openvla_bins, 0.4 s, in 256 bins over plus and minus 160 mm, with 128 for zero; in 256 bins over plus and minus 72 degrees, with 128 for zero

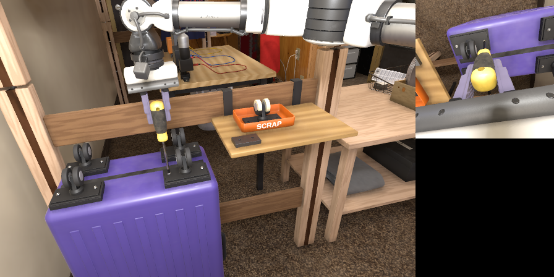R -117 -52 637, 8 87 48, -96 19 -19, 32. Base. Camera 1101, -7 -87 -48

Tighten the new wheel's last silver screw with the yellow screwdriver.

131 129 127 135 206 171 55 128 128 128
